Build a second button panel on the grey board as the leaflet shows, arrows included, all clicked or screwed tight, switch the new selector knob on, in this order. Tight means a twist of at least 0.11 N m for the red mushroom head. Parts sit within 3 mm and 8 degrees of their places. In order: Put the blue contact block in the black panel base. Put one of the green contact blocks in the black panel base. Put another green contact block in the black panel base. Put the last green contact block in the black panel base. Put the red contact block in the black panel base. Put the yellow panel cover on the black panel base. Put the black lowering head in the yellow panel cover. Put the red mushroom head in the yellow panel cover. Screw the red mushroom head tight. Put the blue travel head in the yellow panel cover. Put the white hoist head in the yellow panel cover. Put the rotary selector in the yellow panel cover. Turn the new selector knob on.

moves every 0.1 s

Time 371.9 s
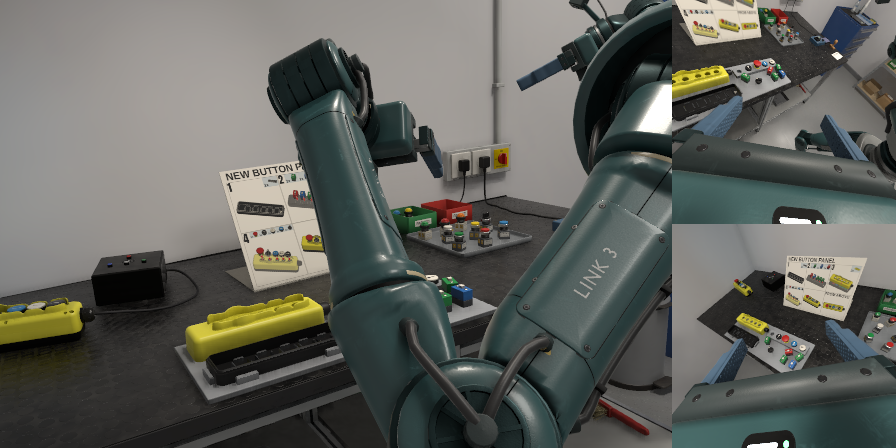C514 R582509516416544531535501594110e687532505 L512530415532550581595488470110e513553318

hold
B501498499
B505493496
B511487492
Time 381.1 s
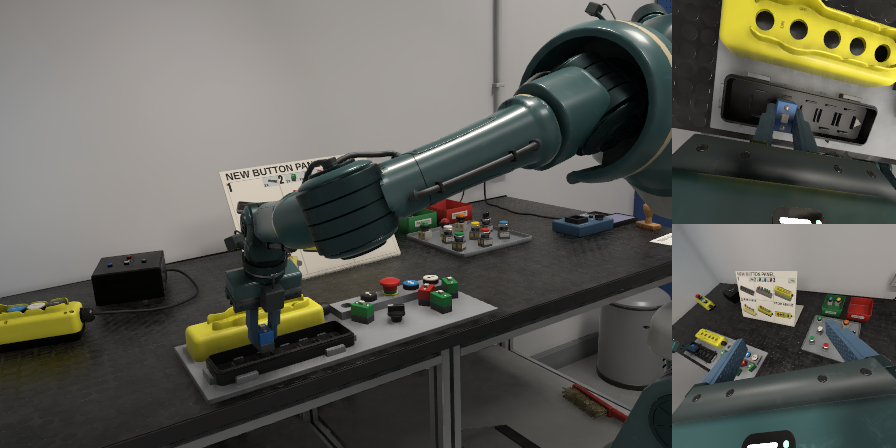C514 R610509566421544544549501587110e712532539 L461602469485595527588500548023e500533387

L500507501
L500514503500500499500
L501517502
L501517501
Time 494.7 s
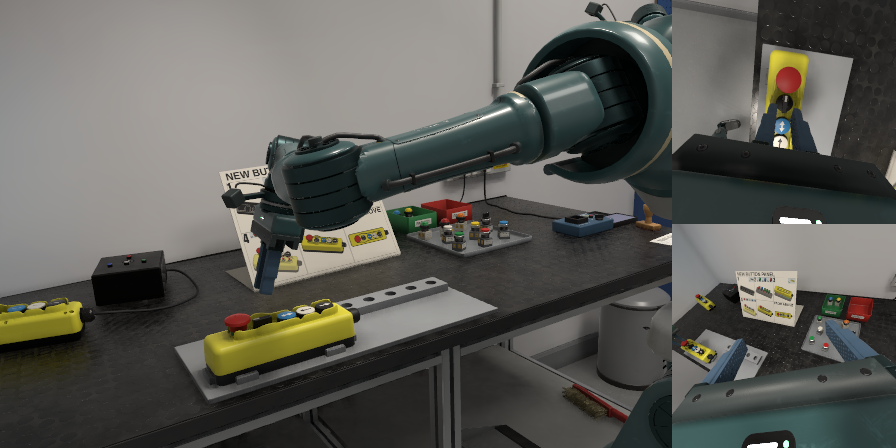C514 R610509566421544544549501587110e712532539 L464580468472595489462499593020e495529401

L516475493500516501540
L517481492500517501540
L517484492499517501540
L517485493499517501534
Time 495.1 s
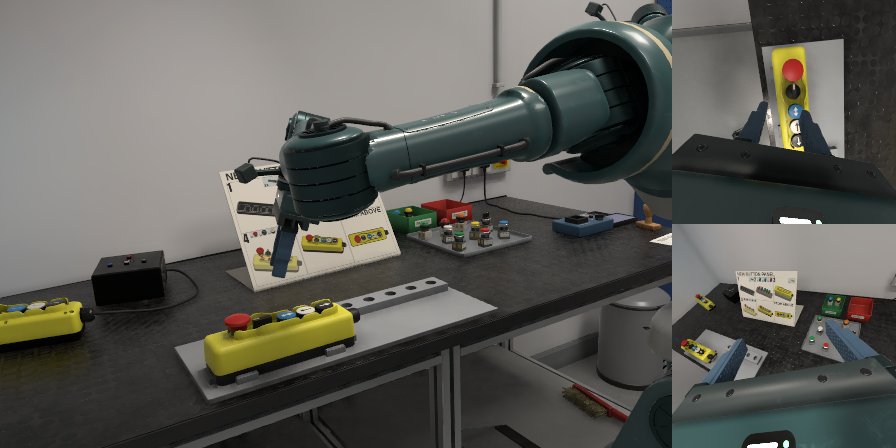C514 R610509566421544544549501587110e712532539 L471572464468595496486499599049e496524392

L516486494499516502500
L514489494499513502500
L510492496500510501500
L505496498500505500500
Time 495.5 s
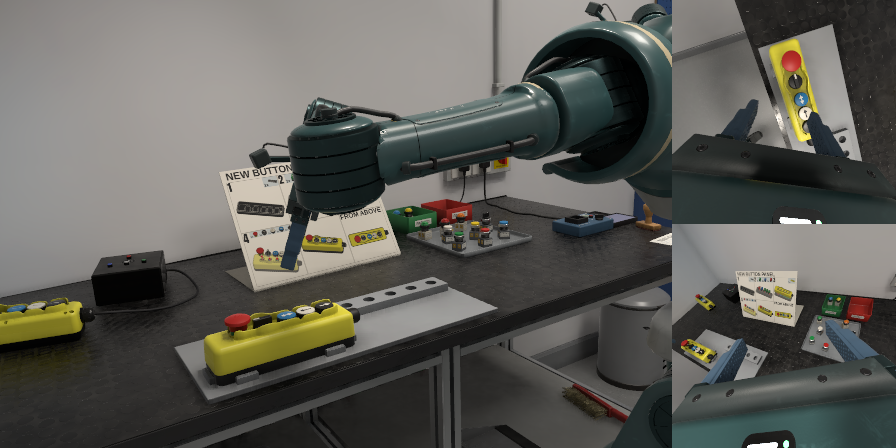C514 R610509566421544544549501587110e712532539 L477567462466594502504500600069e498521387

hold
hold
L500500500500500500500
hold
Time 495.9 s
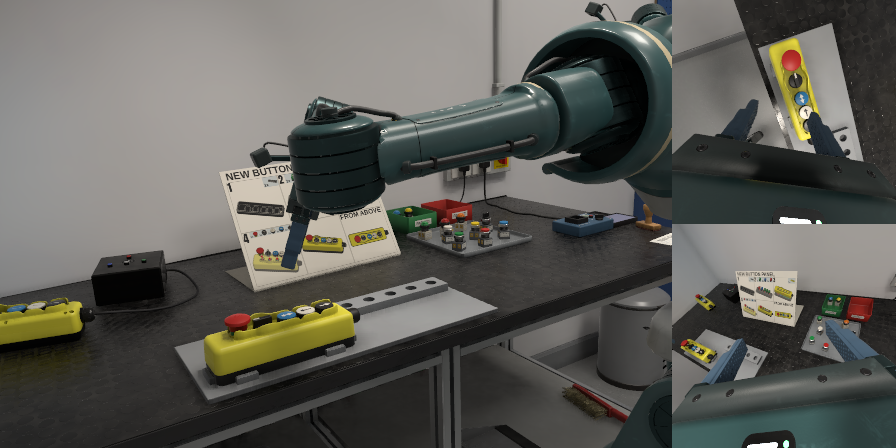C514 R610509566421544544549501587110e712532539 L477567462466594502504500600069e498521386

hold
hold
hold
hold
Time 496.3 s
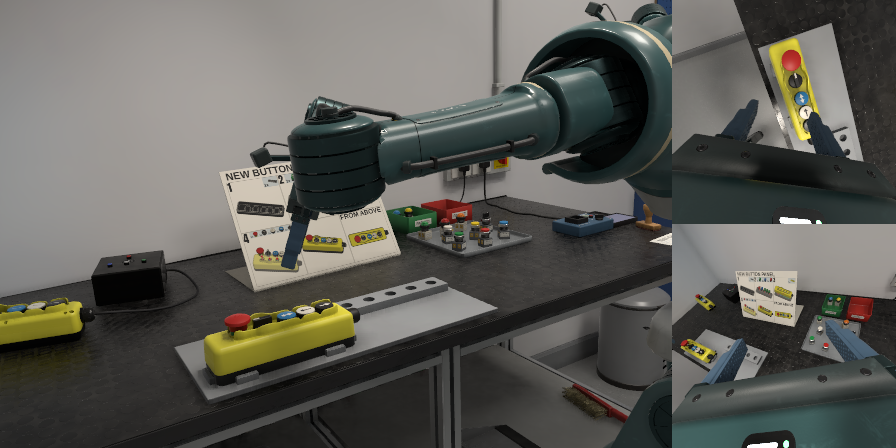C514 R610509566421544544549501587110e712532539 L477567462466594502504500600069e498521386

done
